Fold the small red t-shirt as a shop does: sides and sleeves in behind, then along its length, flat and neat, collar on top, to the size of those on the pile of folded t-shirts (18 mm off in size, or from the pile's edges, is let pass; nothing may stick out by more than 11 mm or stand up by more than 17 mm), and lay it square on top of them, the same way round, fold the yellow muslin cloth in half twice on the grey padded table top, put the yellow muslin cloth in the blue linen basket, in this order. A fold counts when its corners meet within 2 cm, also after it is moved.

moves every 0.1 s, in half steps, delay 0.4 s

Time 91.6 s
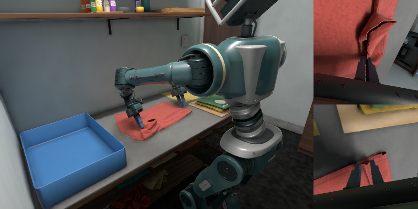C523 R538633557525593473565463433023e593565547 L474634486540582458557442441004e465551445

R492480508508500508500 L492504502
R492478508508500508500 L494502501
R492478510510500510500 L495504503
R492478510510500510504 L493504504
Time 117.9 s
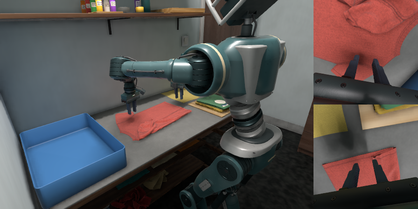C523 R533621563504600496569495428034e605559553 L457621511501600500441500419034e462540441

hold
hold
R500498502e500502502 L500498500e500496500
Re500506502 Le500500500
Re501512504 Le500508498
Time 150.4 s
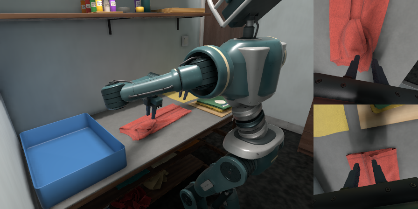C523 R537618557482597519567526431030e622560558 L487616482488599512568517429031e462556408

B516483492
L501502504 B523475488
B526472487
B526473487
B522478489
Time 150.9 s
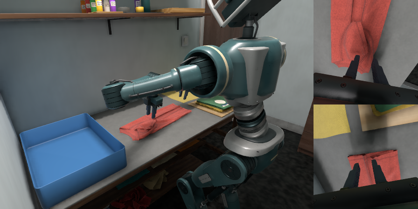C523 R538618560482596519567526430030e623560559 L487616486488598513568517429031e462556410

B515485493
B507493497
hold
hold
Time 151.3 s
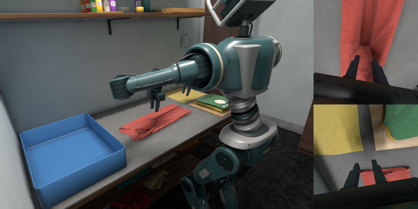C523 R546618579483597520564526428030e630560574 L492616507489599513565517426031e463556430

hold
hold
hold
hold
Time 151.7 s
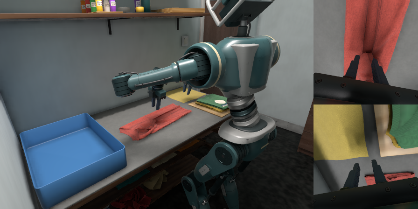C523 R548618583483597520563526427030e632560579 L493616511489599513564517425031e464556438

L498502498500494500500
L495502497500486498500
L493502495500482498500
L490504494500480498500
L490504494500478498500
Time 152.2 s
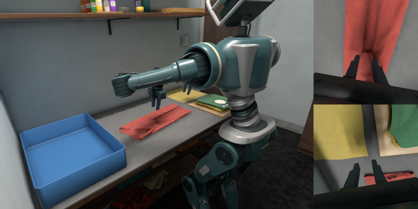C523 R548618583483597520563526427030e632560579 L493616511489599513564517425031e464556438

L490504494501478496503
L490504494501476496500
L490504494499474496500
L490504492499472496500
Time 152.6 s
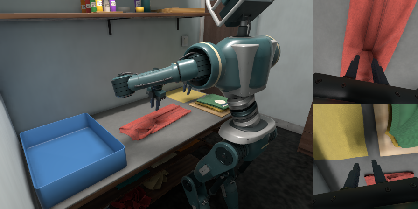C523 R548618583483597520563526427030e632560579 L491617510488599511573516434031e464556437

L490504492500472498500
L488504492500470498500
L488506492501470496503
L488506491501470496500
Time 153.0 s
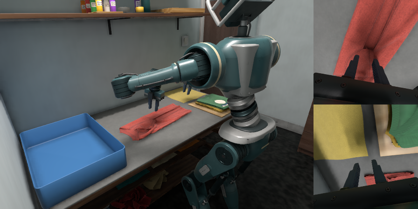C523 R548618583483597520563526427030e632560579 L489617509489599509585514449034e464557436

L488506491499468496500
L488504492499468496500
L488504492499468496500
L488506492499468496500
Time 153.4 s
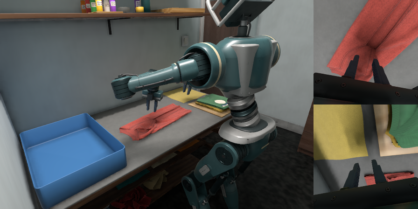C523 R548618583483597520563526427030e632560579 L487618507490599507595512470036e464557434

L488506491501466496503
L488506491501466496500
L488506492499468496500
L488504494499470496500
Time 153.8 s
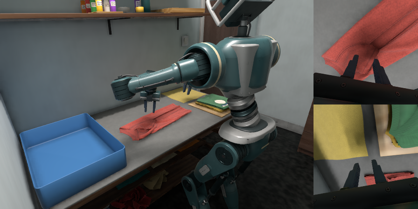C523 R548618583483597520563526427030e632560579 L484619505491600504599509493037e464558432

L490504492499470496500
L490506492502470498500
L488506492502472498503
L488504492499472496500e499492494
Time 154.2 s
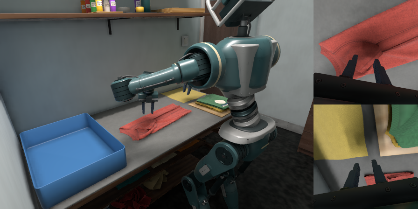C523 R548618583483597520563526427030e632560579 L481621504494600502598506519040e465558430

L490504494499474496500
L491504496502474498500
L492504494500476498500
L492504494499478496500
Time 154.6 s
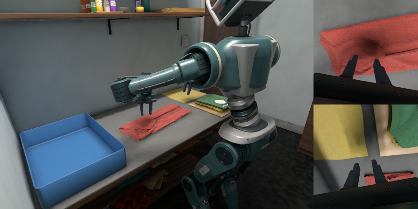C523 R548618583483597520563526427030e632560579 L479622502496600501591503541042e465558428

L493502495499480496500
L493502495500482498500
L495504497500486500500
L498512498500492500500
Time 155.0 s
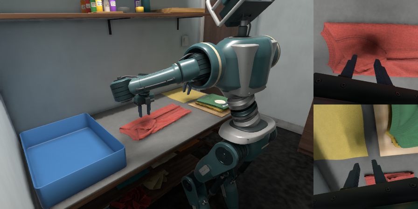C523 R548618583483597520563526427030e632560579 L477623501498600500581501558043e465557427

L500522500
L500530500
L500534500
L500534500
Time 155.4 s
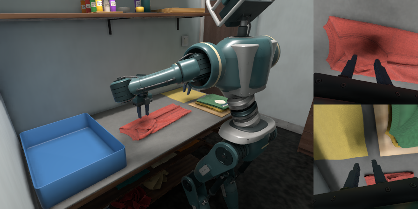C523 R548618583483597520563526427030e632560579 L476624500500600500573500569043e465557426

L500534500
L500530500
L500524500
L502514500
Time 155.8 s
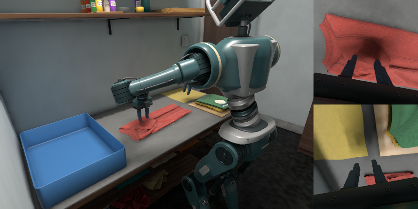C523 R548618583483597520563526427030e632560579 L475629500500600500572500570043e465560426

L500504500
hold
hold
L500500500
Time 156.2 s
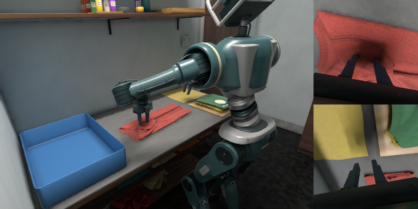C523 R548618583483597520563526427030e632560579 L476636500500600500572500569043e466562427

hold
L500504500
L500506500
L500508500
L500508500
L500508500
L500508500
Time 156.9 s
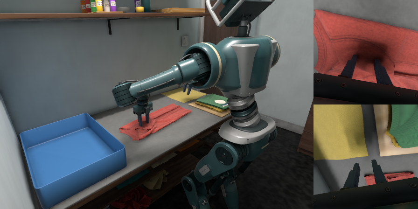C523 R548618583483597520563526427030e632560579 L476637500500600500572500569043e466562427

hold
L500504500
L500506498
hold
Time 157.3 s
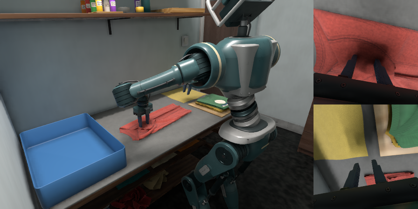C523 R548618583483597520563526427030e632560579 L476638500500600500572500569043e466563428

hold
L500506500
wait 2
L502492498
L502476498
L500464500
L498454500
L500450500
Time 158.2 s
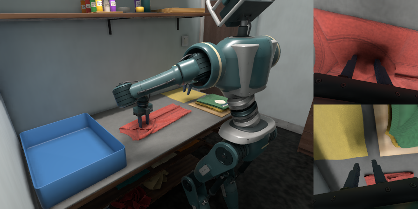C523 R548618583483597520563526427030e632560579 L476639500500600500572500569043e466563428

L500452500500500498500
L500458500
L500468498
L500482500
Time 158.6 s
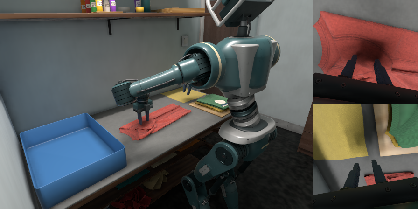C523 R548618583483597520563526427030e632560579 L476632499500600500572500569043e466561426

L500494500
hold
L500500500
hold
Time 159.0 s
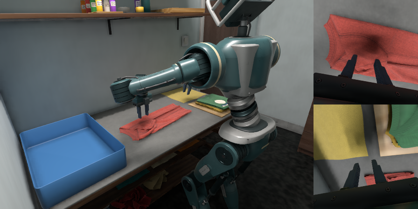C523 R548618583483597520563526427030e632560579 L476623499500600500572500569043e465558425

R499500496498500500500
R496502491495502503500
R490504482491502506500
R483506471486504509500e498498500
R476506458478506513500e498496500
R472502449473508516500e500500500
